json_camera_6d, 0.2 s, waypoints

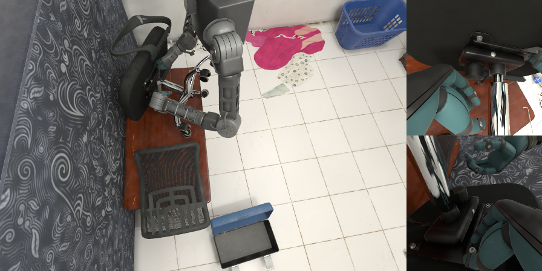R -254 -415 1373, -73 -4 68, -36 87 -34, 10, tips 15 29 124, 15 65 125, 6 43 74, -10 40 66. L -201 -239 1331, 52 -33 79, 83 -3 -56, 22, tips 15 -29 124, 21 -66 126, 4 -66 125, -12 -66 122. Base. Camera 1839, 1 -34 -94
{"right": {"position": [-0.254, -0.415, 1.373], "rotation": [0.579, 0.491, 0.651, -0.358, 0.870, -0.339], "gripper": 0.010, "thumb": [0.015, 0.029, 0.124], "index": [0.015, 0.065, 0.125], "middle": [0.006, 0.043, 0.074], "ring": [-0.010, 0.040, 0.066]}, "left": {"position": [-0.201, -0.239, 1.331], "rotation": [-0.206, -0.944, -0.259, 0.826, -0.026, -0.563], "gripper": 0.022, "thumb": [0.015, -0.029, 0.124], "index": [0.021, -0.066, 0.126], "middle": [0.004, -0.066, 0.125], "ring": [-0.012, -0.066, 0.122]}, "base": [0.000, 0.000, 0.000]}

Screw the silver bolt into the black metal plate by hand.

{"right": {"position": [-0.256, -0.415, 1.375], "rotation": [0.699, 0.191, 0.689, -0.361, 0.926, 0.110], "gripper": 0.010, "thumb": [0.016, 0.028, 0.125], "index": [0.015, 0.065, 0.126], "middle": [0.006, 0.044, 0.074], "ring": [-0.010, 0.040, 0.066]}, "left": {"position": [-0.201, -0.238, 1.331], "rotation": [-0.206, -0.944, -0.259, 0.826, -0.026, -0.563], "gripper": 0.022, "thumb": [0.015, -0.028, 0.124], "index": [0.021, -0.066, 0.126], "middle": [0.004, -0.066, 0.124], "ring": [-0.012, -0.066, 0.122]}, "base": [0.000, 0.000, 0.000]}
